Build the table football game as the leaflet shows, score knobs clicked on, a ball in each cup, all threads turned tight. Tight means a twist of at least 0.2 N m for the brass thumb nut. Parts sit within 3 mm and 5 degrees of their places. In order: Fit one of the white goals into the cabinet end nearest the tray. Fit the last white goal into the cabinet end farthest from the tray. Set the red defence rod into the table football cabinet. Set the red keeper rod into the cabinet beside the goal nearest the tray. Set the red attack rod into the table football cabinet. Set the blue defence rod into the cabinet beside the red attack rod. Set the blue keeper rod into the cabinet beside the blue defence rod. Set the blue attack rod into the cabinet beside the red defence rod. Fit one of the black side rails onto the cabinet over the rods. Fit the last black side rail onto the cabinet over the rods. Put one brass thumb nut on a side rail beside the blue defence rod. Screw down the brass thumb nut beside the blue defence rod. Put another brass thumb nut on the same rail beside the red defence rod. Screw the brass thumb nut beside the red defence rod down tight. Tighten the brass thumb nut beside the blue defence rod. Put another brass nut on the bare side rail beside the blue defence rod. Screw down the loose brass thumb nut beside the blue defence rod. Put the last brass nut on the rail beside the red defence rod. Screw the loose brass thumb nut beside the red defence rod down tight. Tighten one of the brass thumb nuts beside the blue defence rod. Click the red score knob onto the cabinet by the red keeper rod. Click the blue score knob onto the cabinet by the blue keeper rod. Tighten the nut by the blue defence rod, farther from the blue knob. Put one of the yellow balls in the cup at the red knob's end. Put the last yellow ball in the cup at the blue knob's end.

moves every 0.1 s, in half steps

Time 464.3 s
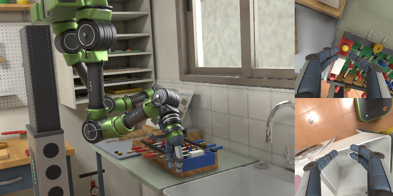C507 R520597521500600500476500597031t500476645i512524646m488524646e446572579 L521612725500600500568500426025t500521645i512480646m488479646e435564693

L391490498
L375502496
L370510495
L370516495
L371520497
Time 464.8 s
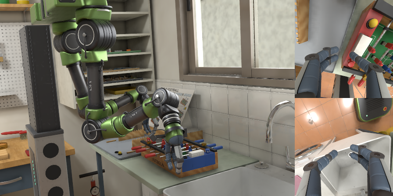C507 R520597521500600500476500597031t500476645i512524646m488524646e446572579 L496612724501600500568500426026t500523646i512479646m488479646e416570684

L371524497
L371526497
L371530497
L374536497
L378542496
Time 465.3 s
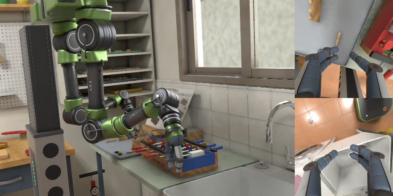C507 R520597521500600500476500597031t500476645i512524646m488524646e446572579 L468619724501600500568499426026t500523646i512479646m488479646e400572671

L391550496
L411554497
L439552497
L467544499
L486530499
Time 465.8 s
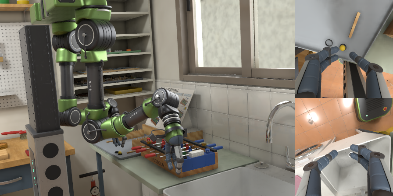C507 R520597521500600500476500597031t500476645i512524646m488524646e446572579 L451629723501600500568500426026t500523646i512479646m488479646e395571662

L496516501
hold
hold
hold
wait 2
L499508498
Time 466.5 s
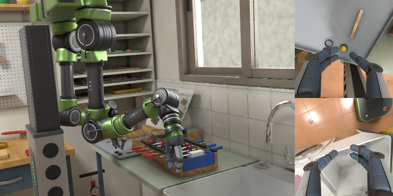C507 R520597521500600500476500597031t500476645i512524646m488524646e446572579 L451631723500600500568500426026t500523646i512479646m488479646e395571662

L499518498
L499532498
L500538500
L500536500
L499528498
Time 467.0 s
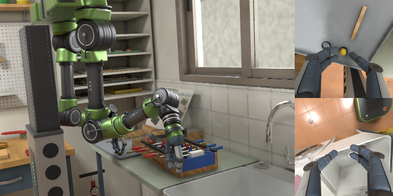C507 R520597521500600500476500597031t500476645i512524646m488524646e446572579 L451638723500600500568500426026t500523646i512479646m488479646e396571662

L497516500
hold
hold
Lt500495499i500504500m500503500
Lt500494499i500510500m500510500
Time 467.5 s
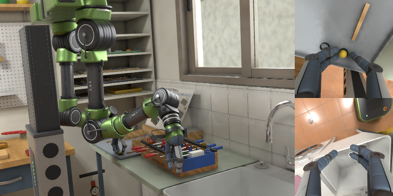C507 R520597521500600500476500597031t500476645i512524646m488524646e446572579 L451640723500600500568500426025t500522646i512480646m488480646e396571662

Lt500494500i500507500
Lt500496500i500505500m500505500
Lt500496500i500503500m500503500
Lt500497499i500503499m500503499
Lt500493497i500506498m500506498
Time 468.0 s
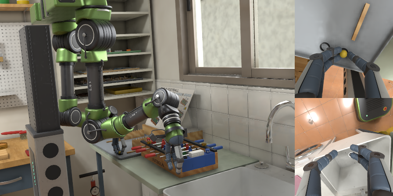C507 R520597521500600500476500597031t500476645i512524646m488524646e446572579 L451640723500600500568500426012t500516646i512486647m488487647e396571662

Li500506497
Lm500506497
Lt500493497i500507497m500508497
Lt500493498i500507498
hold
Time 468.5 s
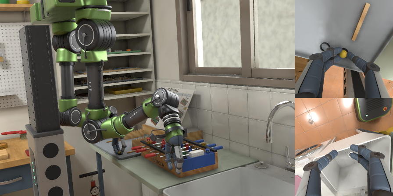C507 R520597521500600500476500597031t500476645i512524646m488524646e446572579 L450640723500600500568500426010t500515645i512487646m488487646e396571662

hold
L502484499
L502468496
L508442491
L516424479500502500500m500507498
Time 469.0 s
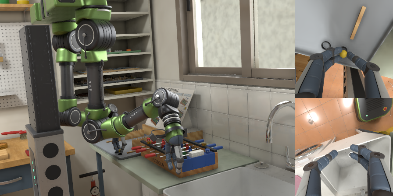C507 R520597521500600500476500597031t500476645i512524646m488524646e446572579 L451635723500600500568500426010t500515645i512487646m488488646e395571662

L532414460500506500500
L549414440500510500500t500492497
L564426424500512500500t500491496i500508497m500508497
L572440415500514500500t500490496i500509497
L578454410497514500500m500509496
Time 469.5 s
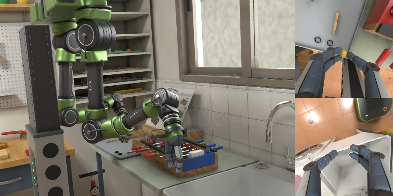C507 R520597521500600500476500597031t500476645i512524646m488524646e446572579 L462618710500600501563501422010t500515645i512487646m488488647e391571662

L580464406497514500500
L584472404499514498500i500509496
L583478403499514498500
L584482402499514498500
L584486402499514498500
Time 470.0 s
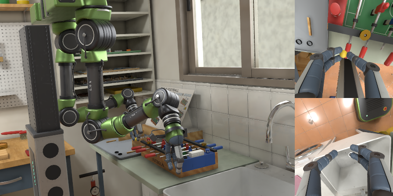C507 R520597521500600500476500597031t500476645i512524646m488524646e446572579 L480612690499600501554501416009t500515645i512488646m488488646e394572669

L584490402499516498500
L586490403499516498500
L584490402497516500500
L584490402497514500500
L584490402499514498500
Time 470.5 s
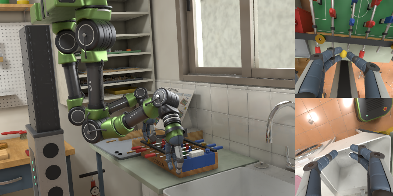C507 R520597521500600500476500597031t500476645i512524646m488524646e446572579 L499610669499600501544501410009t500515645i512488646m488488646e408572674

L586490403499514498500
L584490402499516498500
L584490402499516498500
L583494403499516498500
L583496403499514498500
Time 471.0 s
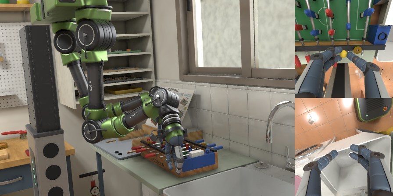C507 R520597521500600500476500597031t500476645i512524646m488524646e446572579 L518608647499600501533501406009t500515645i512488646m488488646e427568671

L583500403499514498500
L581504404499514498500
L570512416499514498500
L558520432499512498500
L536526456
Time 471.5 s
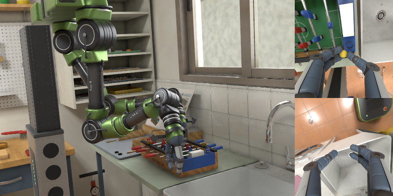C507 R520597521500600500476500597031t500476645i512524646m488524646e446572579 L535610628499600501523501403009t500515645i512488646m488488646e446560663

L517526477
L505518493
Lt500494498i500506498m500506498
hold
hold
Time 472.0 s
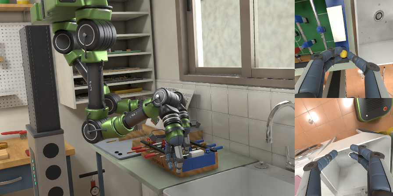C507 R520597521500600500476500597031t500476645i512524646m488524646e446572579 L537614625500600500522500402010t500515645i512488646m488488646e449558662

hold
hold
L496500501
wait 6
L497498503
hold
hold
L494502502
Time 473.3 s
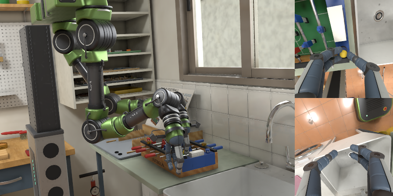C507 R520597521500600500476500597031t500476645i512524646m488524646e446572579 L537614625500600500522500403010t500515645i512488646m488488646e449559662

L493508504
L494516502
L497518503
L497516503
L498512501
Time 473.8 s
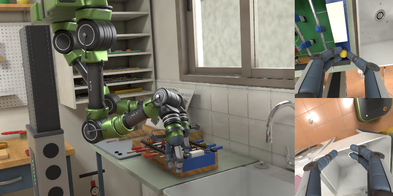C507 R520597521500600500476500597031t500476645i512524646m488524646e446572579 L537617626500600500522500402010t500515645i512488646m488488646e449559662

hold
hold
L497500500
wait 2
Lt500497499i500503499m500503499
Lt500501500i500501500m500501500
Lt500502500i500498500m500498500
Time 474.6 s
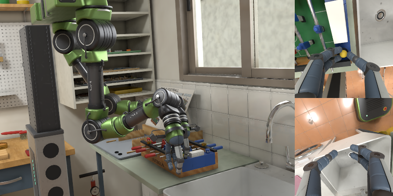C507 R520597521500600500476500597031t500476645i512524646m488524646e446572579 L537619626500600500522500403011t500516645i512487647m488488647e449559662

Lt500502500i500497500m500497500
Lt500503500i500496500m500496500
Lt500505500i500494500m500493500
Lt500503500
hold
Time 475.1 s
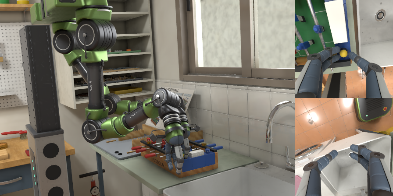C507 R520597521500600500476500597031t500476645i512524646m488524646e446572579 L537619626500600500522500403023t500521645i512481647m488481647e449559662

Li500498500
hold
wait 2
L496488501
L496474501
L498450501
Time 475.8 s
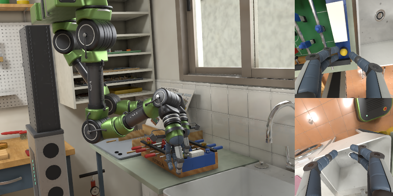C507 R520597521500600500476500597031t500476645i512524646m488524646e446572579 L537616626500600500522500403024t500521645i512480647m488479647e448559662

L498424501
L498400501t500509500i500492500m500492500
L496382501t500510500i500490500m500490500
L496380501t500509500
L496388501
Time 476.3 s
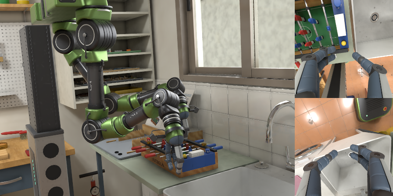C507 R520597521500600500476500597031t500476645i512524646m488524646e446572579 L537594626500600500522500403043t500531645i512471647m488471647e450558662

L498410501
L498434501
L498460501
L496478501
hold
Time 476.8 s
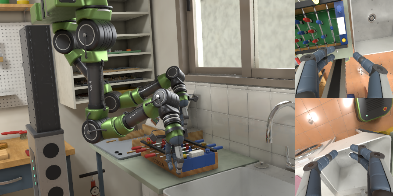C507 R520597521500600500476500597031t500476645i512524646m488524646e446572579 L537583626500600500522500403045t500532645i512470647m488470647e453556661

hold
L497500500
hold
hold
hold
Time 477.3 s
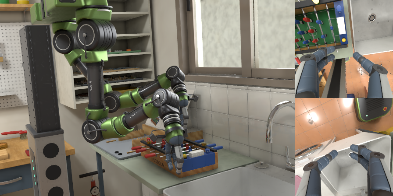C507 R520597521500600500476500597031t500476645i512524646m488524646e446572579 L537583626500600500522500403045t500532645i512470647m488470647e453556661

hold
hold
hold
hold
hold
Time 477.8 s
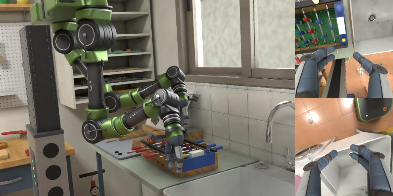C507 R520597521500600500476500597031t500476645i512524646m488524646e446572579 L537583626500600500522500403045t500532645i512470647m488470647e453556661

done
